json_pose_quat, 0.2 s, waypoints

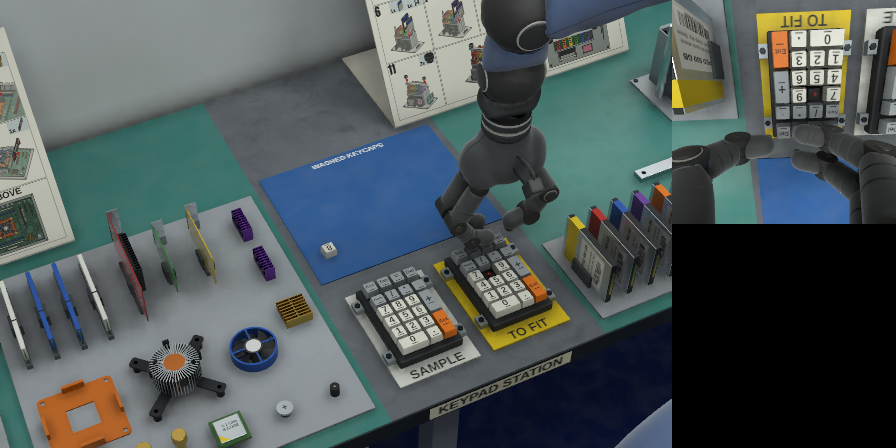R 686 -41 894, 0 0 -100, -2 100 0, 19, tips 0 -22 159, 15 20 160, -15 19 160. Camera -237 438 1964, 67 -19 -72, -31 -95 -3
{"arm": {"position": [0.686, -0.041, 0.894], "rotation": [0.001, -0.010, 1.000, 0.000], "gripper": 0.019, "thumb": [0.000, -0.022, 0.159], "index": [0.015, 0.020, 0.160], "middle": [-0.015, 0.019, 0.160]}}

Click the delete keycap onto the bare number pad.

{"arm": {"position": [0.679, -0.025, 0.894], "rotation": [0.000, -0.010, 0.999, 0.031], "gripper": 0.018, "index": [0.015, 0.019, 0.160]}}
